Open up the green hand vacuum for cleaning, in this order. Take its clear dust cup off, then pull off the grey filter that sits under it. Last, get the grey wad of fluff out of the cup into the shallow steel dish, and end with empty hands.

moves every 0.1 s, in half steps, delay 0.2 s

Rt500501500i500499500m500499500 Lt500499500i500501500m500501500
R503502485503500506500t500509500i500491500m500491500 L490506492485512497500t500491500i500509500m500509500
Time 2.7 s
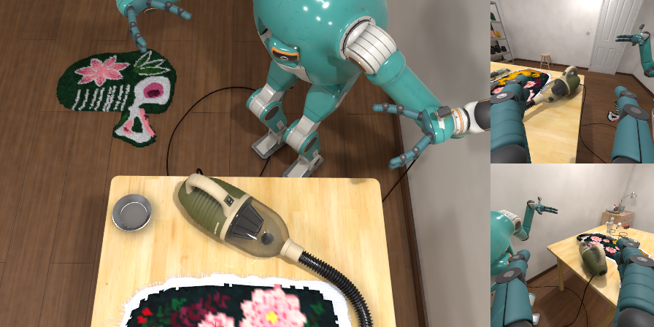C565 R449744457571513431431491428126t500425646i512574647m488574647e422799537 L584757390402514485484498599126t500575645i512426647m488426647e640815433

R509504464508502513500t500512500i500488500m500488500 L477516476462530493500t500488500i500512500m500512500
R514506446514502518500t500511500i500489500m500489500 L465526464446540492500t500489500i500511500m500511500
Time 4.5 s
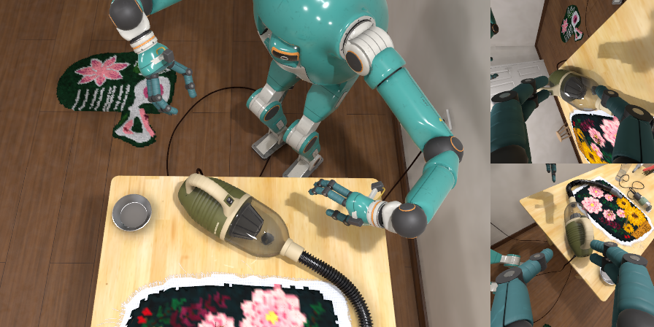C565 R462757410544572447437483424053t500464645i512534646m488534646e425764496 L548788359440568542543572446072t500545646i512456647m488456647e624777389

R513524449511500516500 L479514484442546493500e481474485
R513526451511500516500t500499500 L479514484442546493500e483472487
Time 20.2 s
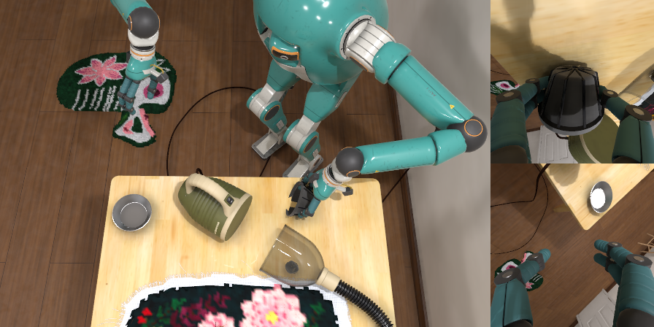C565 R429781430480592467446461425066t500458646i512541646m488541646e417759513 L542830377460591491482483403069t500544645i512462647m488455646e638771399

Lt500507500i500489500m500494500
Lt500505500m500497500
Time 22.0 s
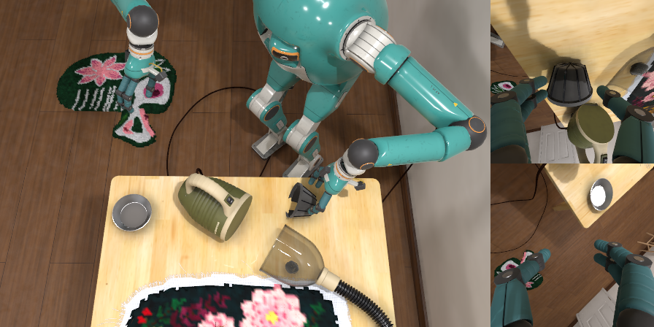C565 R429781430480592467446461425066t500458646i512541646m488541646e417758514 L549816373462592490480481404074t500546645i512455647m488455646e641776403

L535470418488512490500t500499500i500502500m500502500
L535472414486512490500i500498500m500499500
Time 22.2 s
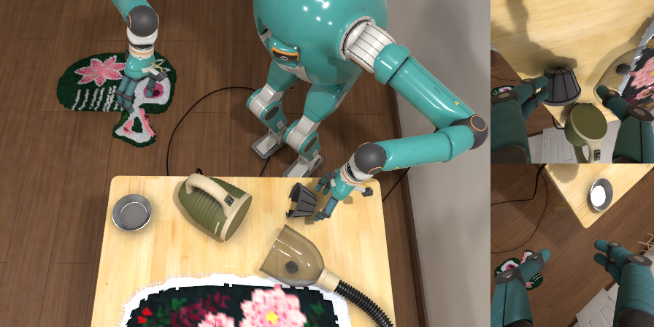C565 R429781430480592467446461425066t500458646i512541646m488541646e417758514 L553812366464592488475477406070t500544645i512458647m488457647e641774402

L534472412486512490500
L533472414486512490500
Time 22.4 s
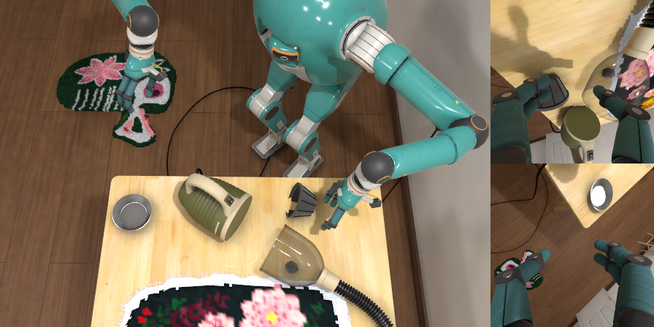C565 R429781430480592467446461425066t500458646i512541646m488541646e417758514 L557809356466593485469474408067t500543645i512459647m488459647e640772401

L529476417486512490500
L522488425488510492500
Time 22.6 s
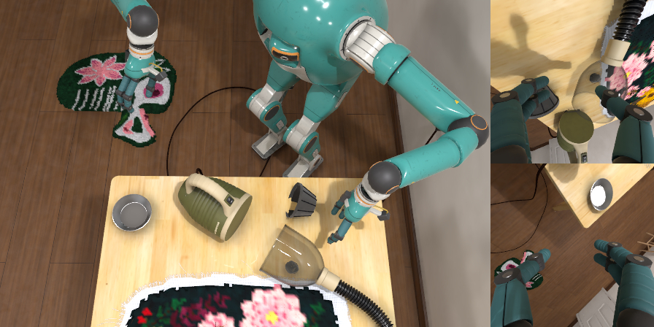C565 R429781430480592467446461425066t500458646i512541646m488541646e417758514 L561806347469593482464471411071t500545645i512457647m488457647e638770399

L511500431491508494500
L493518442493504497500
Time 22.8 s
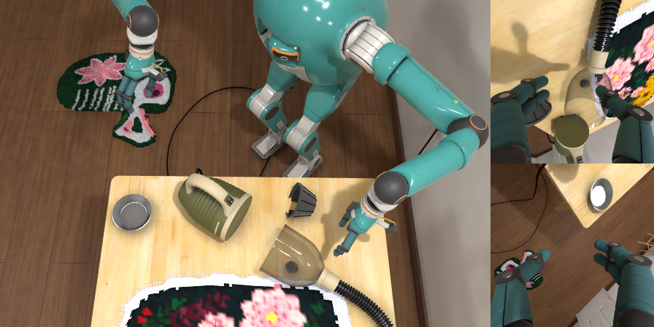C565 R429781430480592467446461425066t500458646i512541646m488541646e417758514 L563804339471593480459469414071t500545645i512456647m488457646e636767397

L481532451496502499500
L473542456
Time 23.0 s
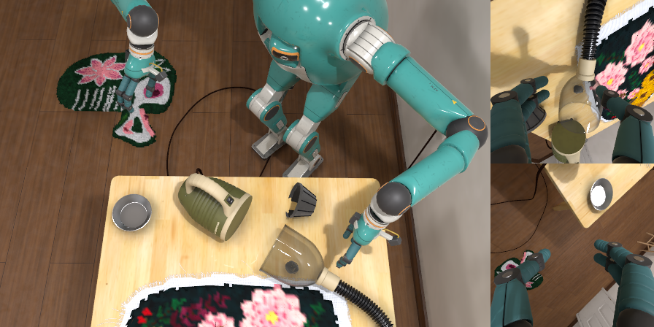C565 R429781430480592467446461425066t500458646i512541646m488541646e417758514 L563806332471593478457467416072t500545645i512456647m488457646e634764395

L472542460
L483526475498498500500
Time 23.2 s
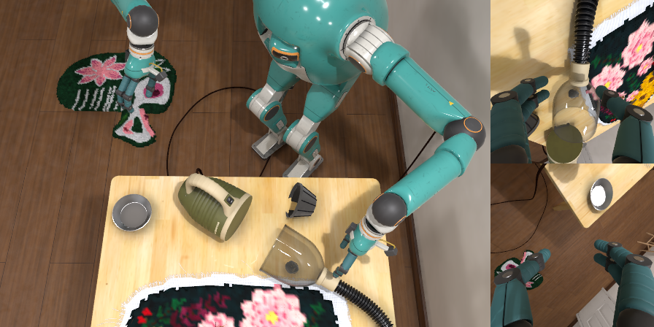C565 R429781430480592467446461425066t500458646i512541646m488541646e417758514 L560811327472593478456467416072t500545645i512456647m488457646e630761392

L494510491
L500502500
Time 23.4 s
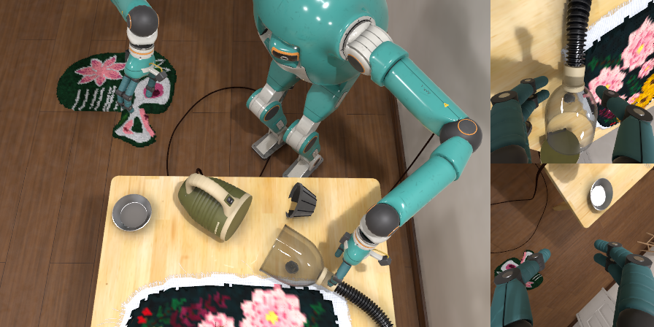C565 R429781430480592467446461425066t500458646i512541646m488541646e417758514 L558814324472593478457467416072t500545645i512456647m488457646e627759390

hold
L498504500t500496500i500504500m500504500
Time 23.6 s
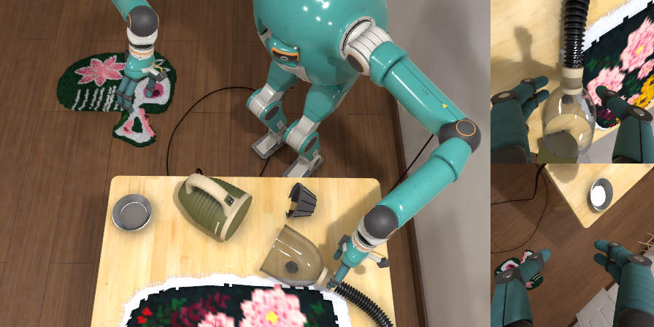C565 R429781430480592467446461425066t500458646i512541646m488541646e417758514 L558814324472593477457467416072t500545645i512456647m488457646e627760390

L495520493t500495500i500505500m500505500
L491536485500502500500t500495500i500505500m500505500
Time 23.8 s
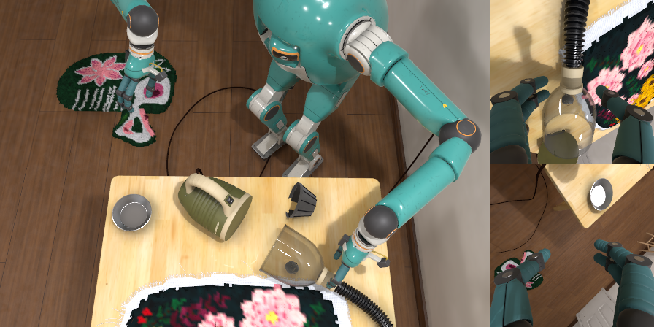C565 R429781430480592467446461425066t500458646i512541646m488541646e417758514 L558814324472593477457467416071t500544645i512457647m488457647e627760390

L491540483t500495500i500505500m500505500
L490536488t500495500i500505500m500505500
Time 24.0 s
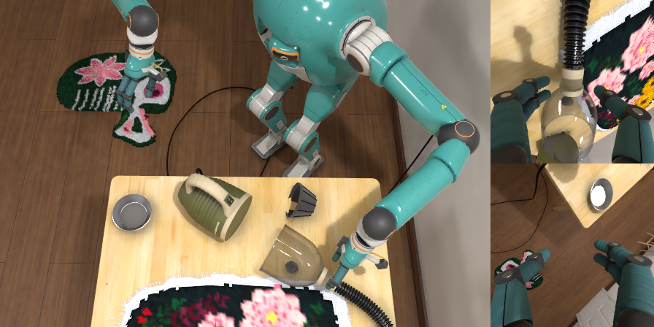C565 R429781430480592467446461425066t500458646i512541646m488541646e417758514 L557818323472593478457467416064t500541645i512460647m488460647e626761389

L492534491t500499500i500501500m500501500
L493528493t500492499i500506499m500506499
